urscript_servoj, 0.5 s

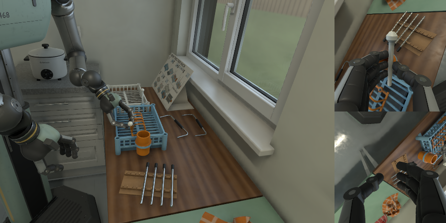R joints 64 71 -88 120 -50 -3 44, 420 -214 237, 10 46 -88, 1 88 47, 25, tips 0 -23 145, 23 21 146, 0 20 146, -23 21 146. L joints -11 26 -47 121 40 -51 57, 459 108 184, 74 -9 -66, -50 -73 -46, 5, tips 0 12 145, 23 -11 146, 0 -11 146, -23 -9 147. Torso joints 923. Base. Camera 825 -588 689, -24 84 -49, 95 31 8
servoj([1.1120, 1.2311, -1.5382, 2.0959, -0.8683, -0.0563, 0.7653]) # right
rq_move(204) # right
set_thumb([0.000, -0.023, 0.145]) # right
set_index([0.023, 0.021, 0.146]) # right
set_middle([0.000, 0.020, 0.146]) # right
set_ring([-0.023, 0.021, 0.146]) # right
servoj([-0.1911, 0.4465, -0.8119, 2.1047, 0.7035, -0.8819, 1.0003]) # left
rq_move(244) # left
set_thumb([0.000, 0.012, 0.145]) # left
set_index([0.023, -0.011, 0.146]) # left
set_middle([0.000, -0.011, 0.146]) # left
set_ring([-0.023, -0.009, 0.147]) # left
set_torso([0.923])
set_base([0.000, 0.000, 0.0000])

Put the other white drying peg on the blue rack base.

servoj([1.1110, 1.2282, -1.5392, 2.0916, -0.8677, -0.0565, 0.7637]) # right
rq_move(202) # right
set_thumb([0.000, -0.024, 0.145]) # right
set_middle([0.000, 0.021, 0.146]) # right
set_ring([-0.023, 0.021, 0.147]) # right
servoj([-0.5502, 0.7396, -0.7259, 2.1819, 0.7853, -0.3296, 1.4146]) # left
rq_move(254) # left
set_thumb([0.000, 0.002, 0.140]) # left
set_index([0.023, -0.006, 0.144]) # left
set_middle([0.000, -0.005, 0.144]) # left
set_ring([-0.023, -0.003, 0.145]) # left
set_base([0.000, 0.000, 0.0001])
